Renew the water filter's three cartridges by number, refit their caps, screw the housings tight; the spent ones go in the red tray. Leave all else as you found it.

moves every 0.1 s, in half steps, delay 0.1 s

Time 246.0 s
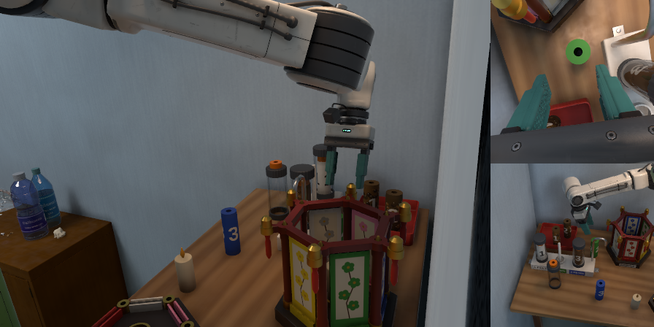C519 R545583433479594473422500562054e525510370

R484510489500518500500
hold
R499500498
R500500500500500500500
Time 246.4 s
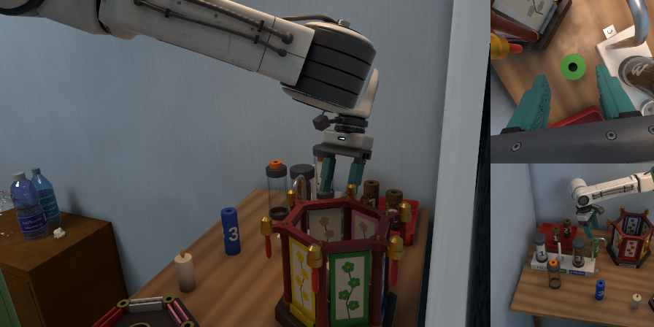C519 R542585431476594476430500571054e524512367

hold
R500502500
R496510495
R491524490e496506495
R486538488
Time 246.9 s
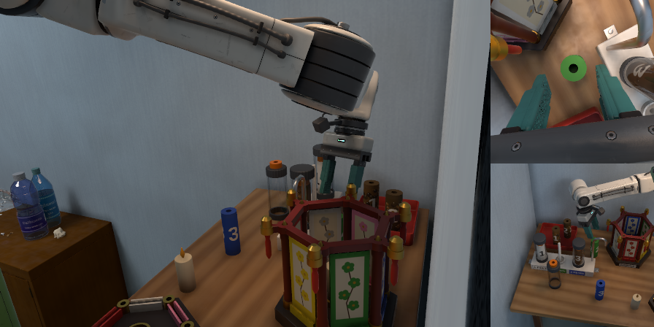C519 R541587430476594476430500571054e523513366

R485548486
R487550487
R491542492
R494536496
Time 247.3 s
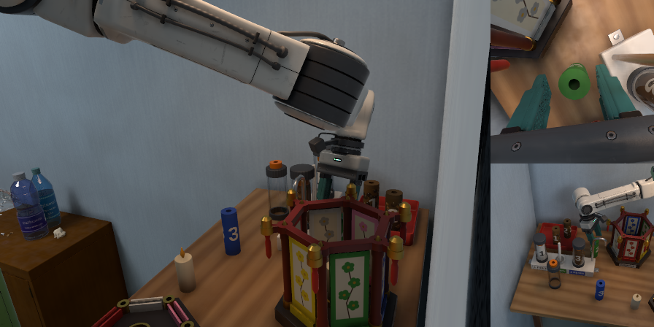C519 R538597427475594476430500572054e521518365

R497528497500500500460
R497516499500500500460
R498504501500500500460
R500498500500500500460
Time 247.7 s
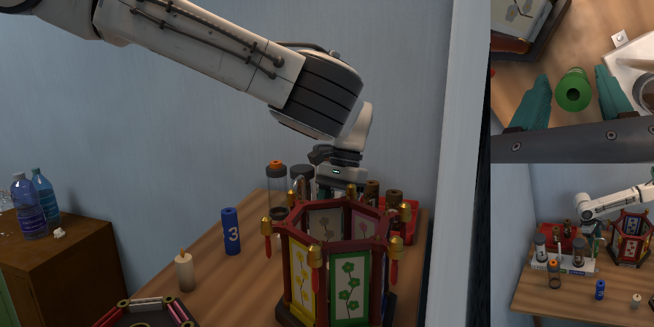C519 R538601427475594476430500572042e520520366

R500498500500500500460
R500500500500500500465
R500496500
R500486500
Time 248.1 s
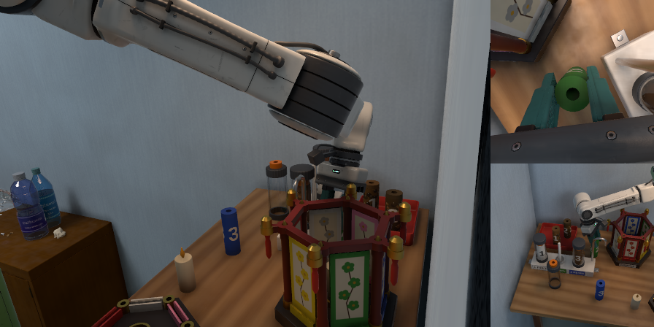C519 R538601427475594476430500572034e520520366

R503470503
R510448511e518468503
R519432519
R525420524
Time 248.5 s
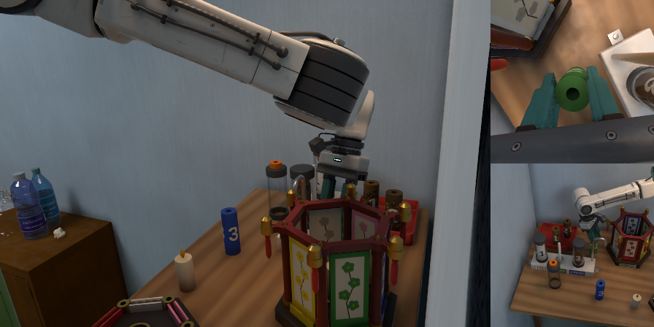C519 R540591429475594476430500572034e523515366

R525416525
R522406522e522446516
R518398522e528420514
R512398523500508500500e523422513
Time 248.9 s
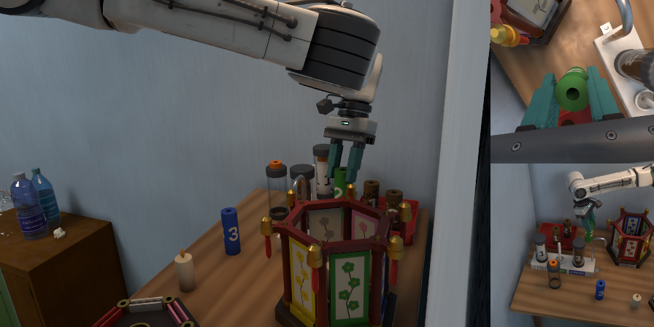C519 R545572434475594476430500571034e527502369

R504408532500520500500e518426517
R491428549500542500500e513440525
R480446568500564500500e506466530
R474458580500580500500e501486529
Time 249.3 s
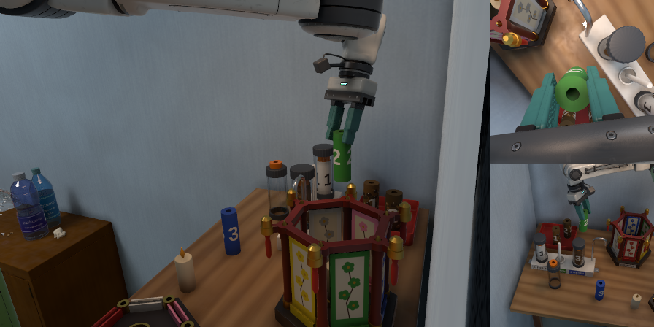C519 R544556444470594484454500589034e530490374

R470466588500588500500e500494525
R471472590500586500500e498498520
R473482585502578499500e496512514
R476506575503564501500
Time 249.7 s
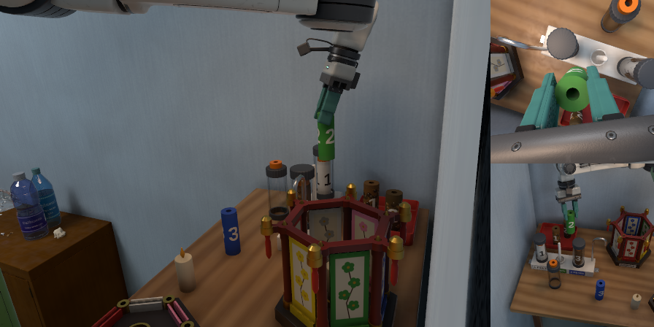C519 R538550463466594504513500599034e530490379

R478530566501550502500
R485534549500534500500
R489526531499518498500
R496512514502508499500
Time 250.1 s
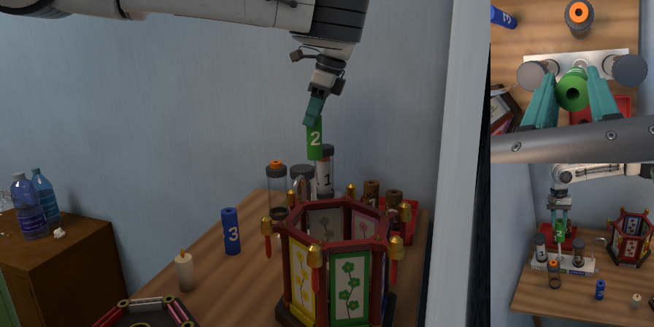C519 R535556474468594513539500592034e528495384

hold
hold
hold
R498508501
R498518501
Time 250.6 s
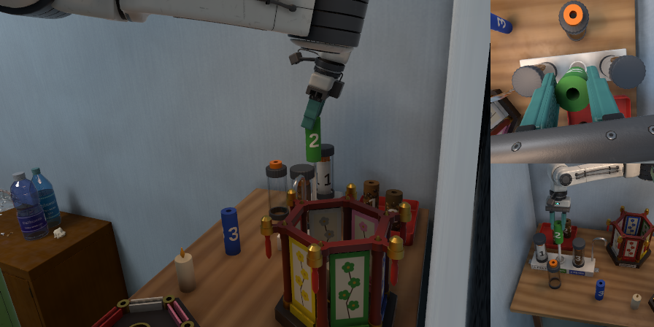C519 R534556474468594514540500592034e528496384

R498526501
R500530500
R500538500499500498500
R500548500
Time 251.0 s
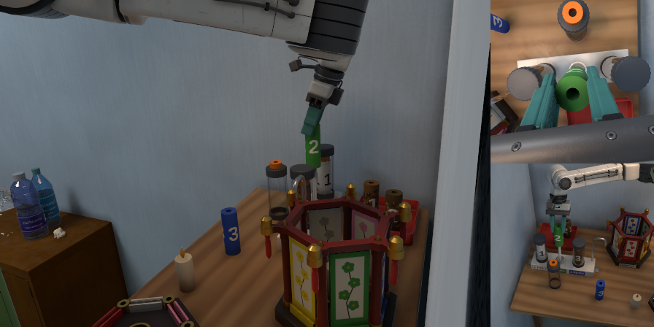C519 R534562475468594514540500592034e527499385

R499564498e491528505
R499574498e490530508
R499580498
R500580500
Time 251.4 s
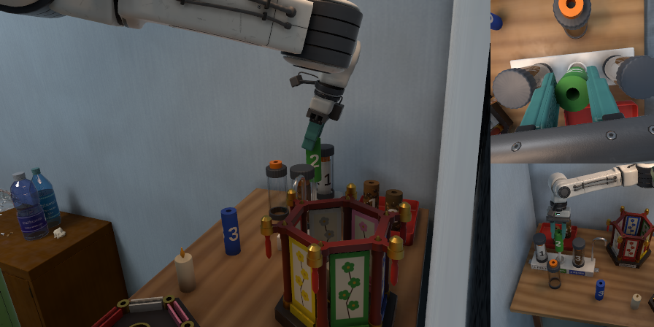C519 R534573475469594514540500592034e525505387

R497576499
R497570499
R499556498
R499544498
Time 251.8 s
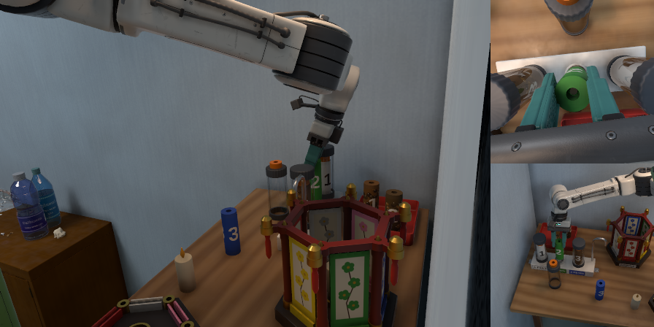C519 R534587475469594514540500592034e522512389

R500534500
R498530501e495506510
hold
R500500500500500500500
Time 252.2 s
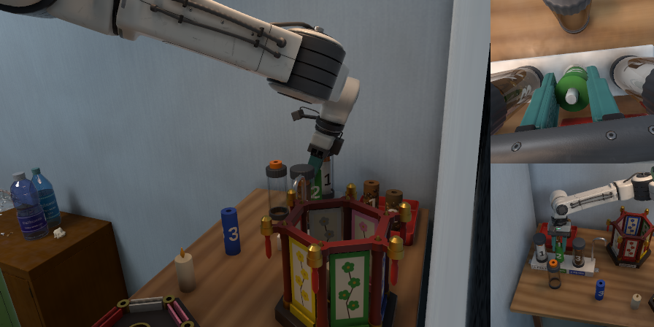C519 R534591475469594514540500592034e521513390

hold
hold
hold
hold
R500500500500500500518
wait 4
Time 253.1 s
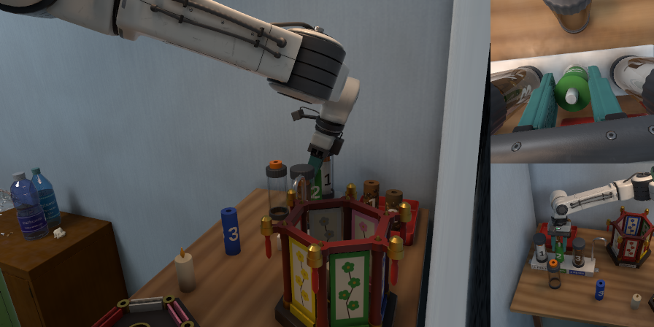C519 R535591475469594514540500592046e521513390

hold
R500496500499500498500
R502486499498500494500
R504468499496500489500
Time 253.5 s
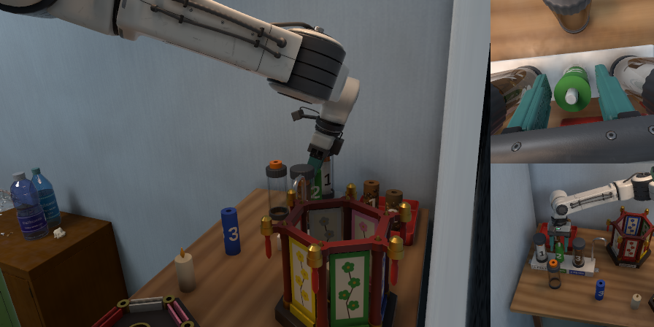C519 R535591475469594513540500592052e521513390

R504444499492500484500
R500426500492500482496
R489432506491500480500e516454499
R473452515491500480500e511460513
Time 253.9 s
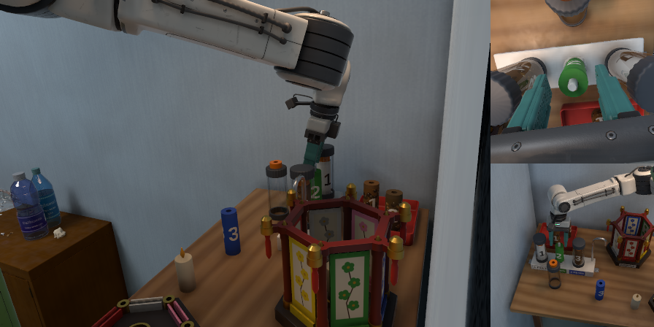C519 R535578475481598509540500592052e525505388

R449478530491500480500e500478532
R433498539491500480500e490494547
R423508542492500484500e484500554
R429510540494500487500e481502552
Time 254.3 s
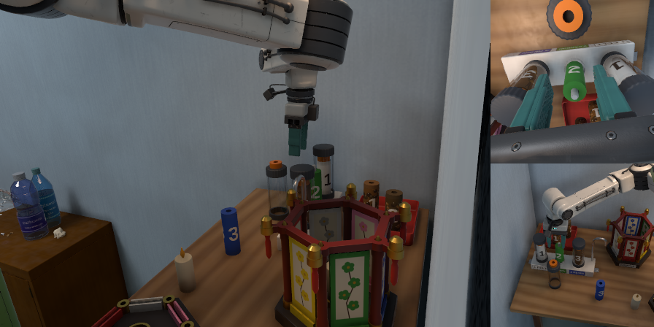C519 R524575481496600502540500592048e523502397

R447508530e484504541
R464506518
R484502508
hold
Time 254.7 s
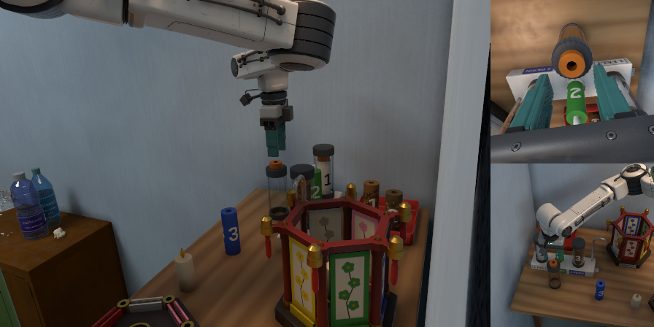C519 R514576487500600500540500592048e521503402

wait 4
R500500500
hold
hold
R500508500
R500518500
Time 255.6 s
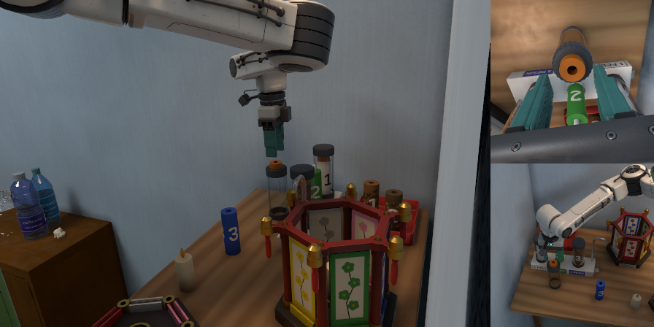C519 R513577487500600500540500592048e521503403

R498530501
R500536500
R500532500
R499524498
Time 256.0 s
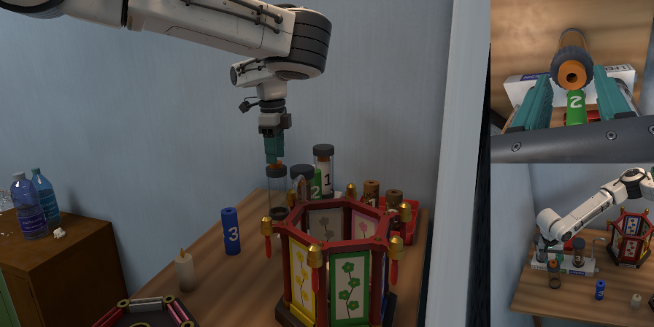C519 R513583487500600500540500592048e519507403

R500512500
hold
hold
R499498498500500500460
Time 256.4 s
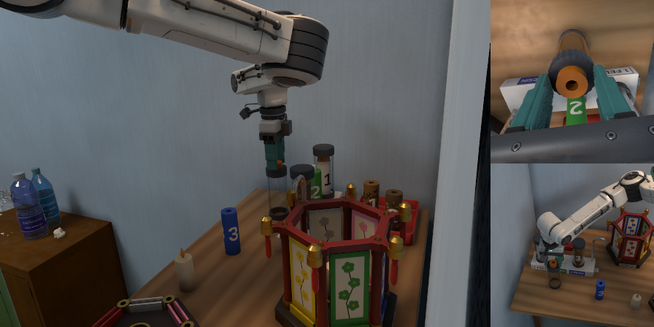C519 R513585487500600500540500592048e519508403

R499498498500500500460
R500500500500500500460
hold
R498500501500500500460
hold
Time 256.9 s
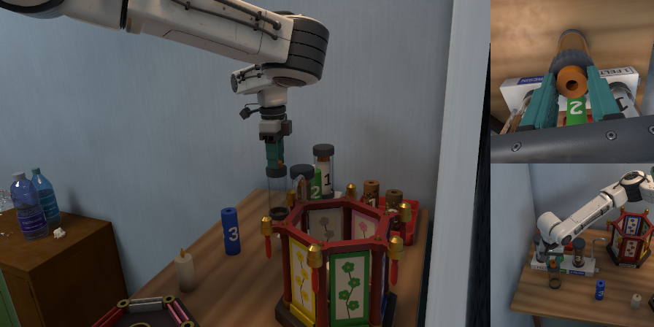C519 R513586487500600500540500592033e519508403

R500496500
R500486500e506486498
R504472499e509480497
R514460491e513476489
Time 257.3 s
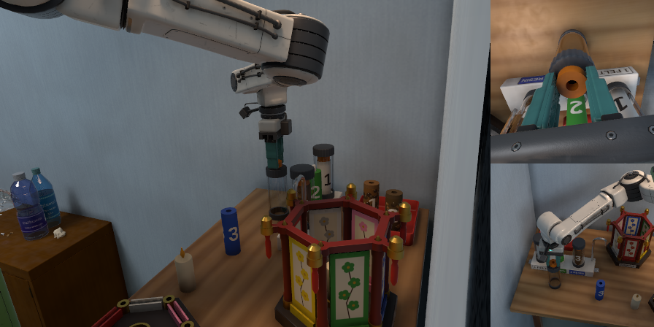C519 R513584487500600500540500592033e520506403

R528458482e516476478
R551472470e518482465
R573492459e518490458
R580504455e515494457
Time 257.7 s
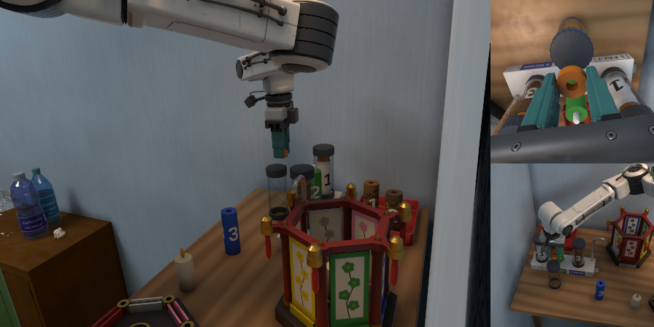C519 R522577482500600500540500592033e523502396

R574506457e512494460
R556504467
R537502479
R516502491
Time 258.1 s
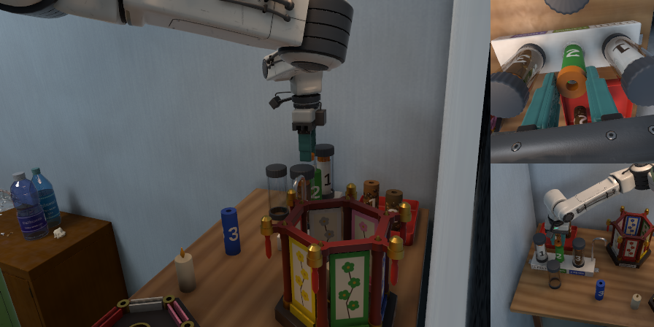C519 R535578474500600500540500592033e525502390

hold
R500500500
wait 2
R498506501
R498516501
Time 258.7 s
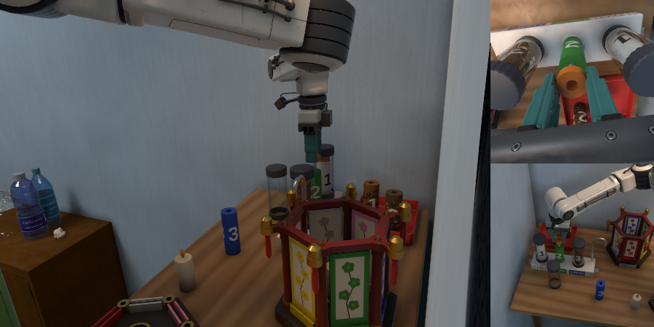C519 R537578473500600500540500592033e525502390

R498522501
R500522500
R500524500
R500524500
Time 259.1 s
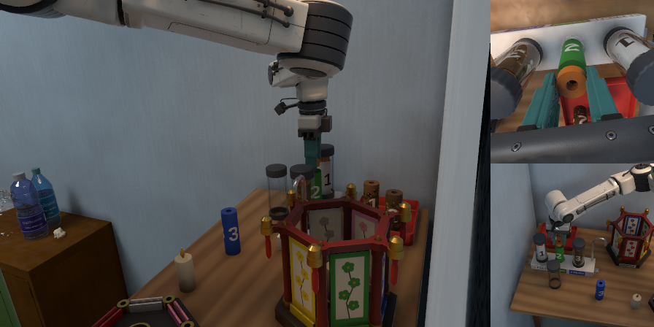C519 R537583474500600500540500592033e524505391

R497526499
R497524499502500499500
hold
hold
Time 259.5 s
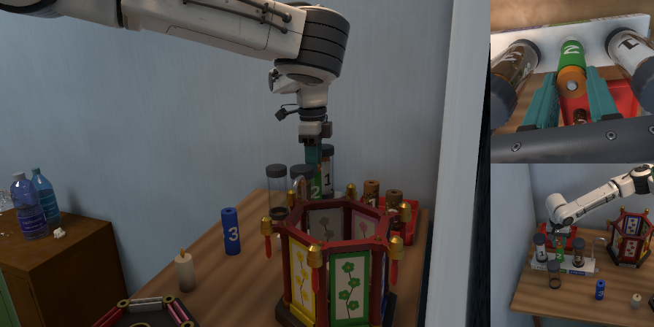C519 R537586474500600500540500592033e523506391

R498508501e501496502
R498502501500500500515
R498500501
hold
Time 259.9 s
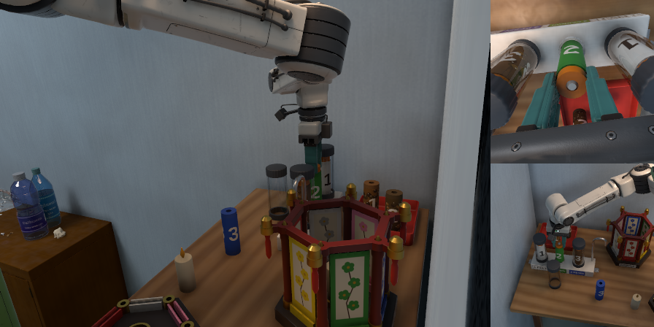C519 R537586474500600500540500592033e524505391

hold
hold
hold
R499496498
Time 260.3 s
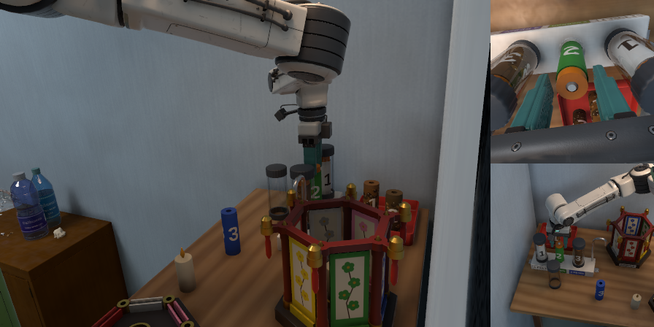C519 R537586474500600500540499592048e524505391

R499484498
R500474500
R500472500500490500500
R500476500500478500500
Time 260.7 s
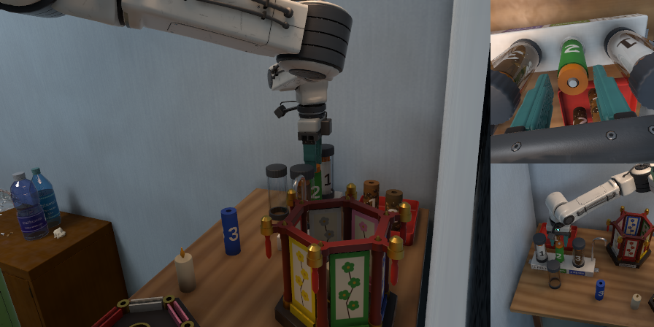C519 R537582473500600500539500592048e525503390

R500478500500454500500
R498478501500432500500e509472501
R500476500500418500500e509466503
R500476500500410500524e508470504
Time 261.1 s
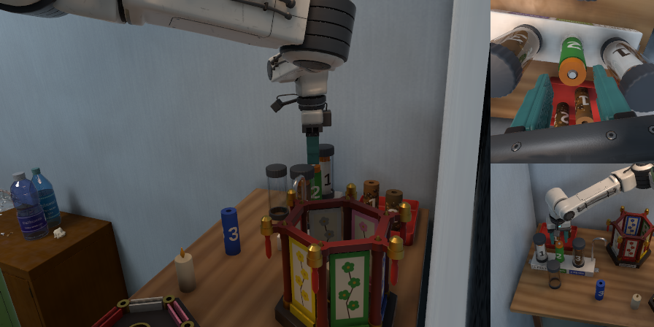C519 R537577473500600501501499600048e526498390

R498478501500406500500e506474500
R494482502500406500500e506474504
R489486506500408500500
R482494510500408500500
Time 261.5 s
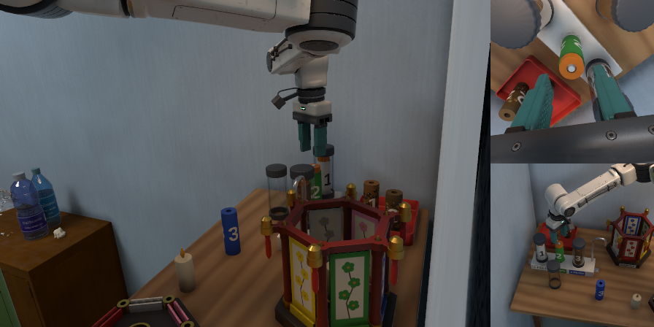C519 R536573474500600501438499578056e527493391

R480500511500408500500e499490515
R478502511500406500500e499488515
R478504511500406500500e497490518
R477504514500408500500e496494520
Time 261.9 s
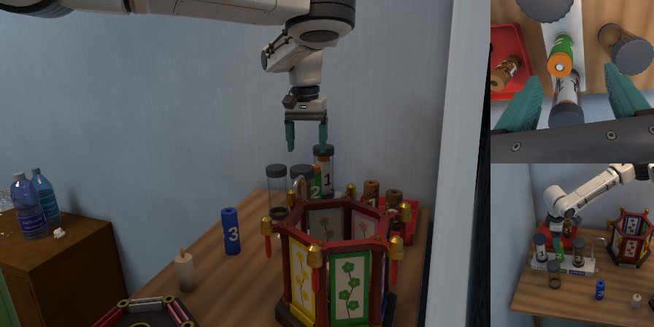C519 R532573476499600501402499521072e527491394

R479502513500408500500e497490516
R478502511500408500500e497492516
R478502511499408498500e496494514
R478502511500406500500e496494514
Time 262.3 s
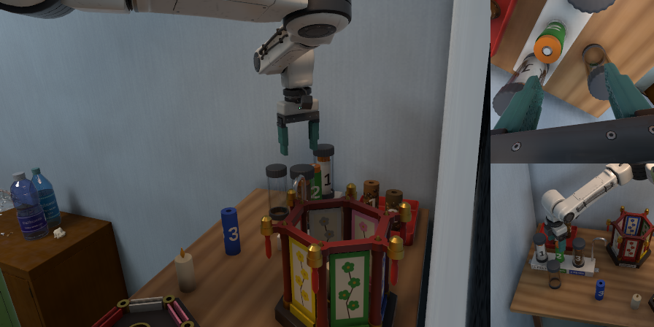C519 R527574479499600500411499455072e526489397

R478504511500406500500e495496518
R479502513500408500500e495492516
R479502513500408500500e495492516
R478502511500408500500e495494516
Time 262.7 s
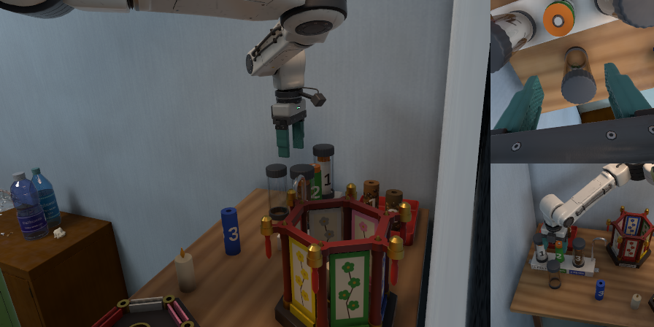C519 R523575482500600500460500409072e525488401

R477504512500406500500e495492516
R478502511500406500500e495494516
R478502511500408500500e494498515
R478502511500408500500e494494515
